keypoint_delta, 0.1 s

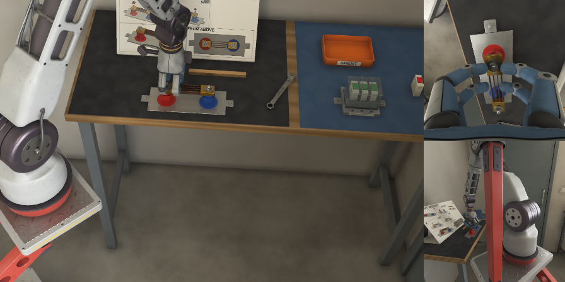R -75 1184 1126, 0 100 0, 13 0 99, 19, tips 19 -18 131, 18 18 130, -18 17 130, -18 -17 130. Base. Camera 2095, 2 78 62, 100 -3 0

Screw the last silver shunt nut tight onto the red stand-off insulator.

R499500509517500505482500492t500500500i500500500m500500499r500500500 B500500500
